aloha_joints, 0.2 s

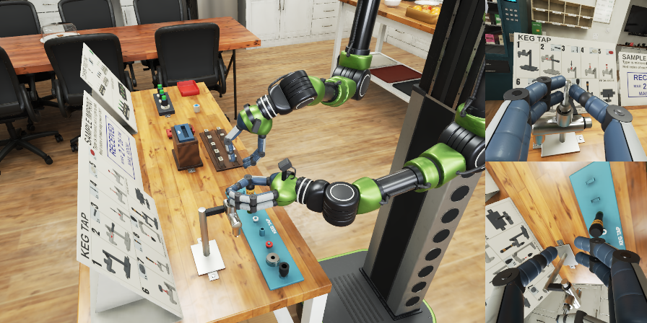R joints -36 1 110 -43 -67 -125, 535 -12 193, 37 2 -93, -90 27 -35, 21, tips 0 -20 146, 12 19 146, -12 19 147. L joints 5 -11 96 94 -53 -6, 593 144 212, 99 -14 -1, -14 -99 1, 3, tips 0 12 145, 12 -9 147, -12 -9 147. Torso joints 798. Base. Camera 738 747 735, -22 -79 -57, -96 28 -1
[0.083, -0.194, 1.668, 1.646, -0.927, -0.107, 0.03, 0.000, 0.012, 0.145, 0.012, -0.009, 0.147, -0.012, -0.009, 0.147, -0.627, 0.025, 1.921, -0.755, -1.173, -2.190, 0.17, 0.000, -0.020, 0.146, 0.012, 0.019, 0.146, -0.012, 0.019, 0.147, 0.798, 0.000, 0.000, 0.000]

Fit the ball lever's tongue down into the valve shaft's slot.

[0.080, -0.191, 1.643, 1.662, -0.926, -0.134, 0.00, 0.000, 0.007, 0.143, 0.012, -0.005, 0.145, -0.012, -0.005, 0.145, -0.627, 0.025, 1.921, -0.755, -1.173, -2.190, 0.17, 0.000, -0.020, 0.146, 0.012, 0.019, 0.146, -0.012, 0.019, 0.147, 0.798, 0.000, 0.000, 0.000]
